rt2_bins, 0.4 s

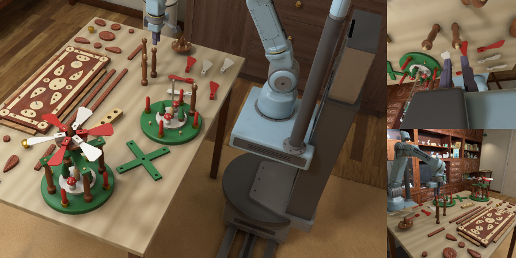R 546 121 180, 0 0 -100, 0 -100 0, 16. Base. Camera -42 1494 1163, 20 -69 -69, -93 -35 8

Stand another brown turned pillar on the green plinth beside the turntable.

0 135 123 124 128 128 128 197 128 128 128
